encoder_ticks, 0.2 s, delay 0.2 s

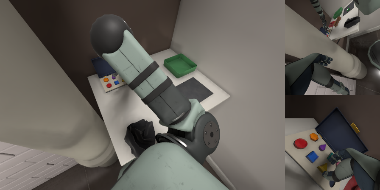R joints 130 -11 -35 106 -27 8 16, 551 -330 46, 0 1 -100, 96 -28 -1, 31, tips 12 17 105, 20 61 106, 5 61 106, -8 34 55. L joints 102 107 121 137 83 -41 -100, 270 329 164, 1 0 -100, -58 82 -1, 81, tips 13 10 103, 18 -89 104, 3 -90 105, -11 -90 102. Torso joints 669. Base. Head -46 54. Camera 104 -51 552, 41 -42 -81, -72 -70 0
3524,1928,1648,3249,1740,2143,2233,31,12,17,105,20,61,106,5,61,106,-8,34,55,3214,3262,3424,3605,2988,1577,914,81,13,10,103,18,-89,104,3,-90,105,-11,-90,102,669,0,0,2048,1527,2666

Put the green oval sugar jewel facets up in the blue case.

3545,1925,1643,3250,1734,2121,2231,31,12,17,105,20,61,106,5,61,106,-8,34,55,3214,3262,3424,3605,2987,1577,914,81,13,10,103,18,-89,104,3,-89,105,-11,-90,102,669,0,0,2048,1528,2666
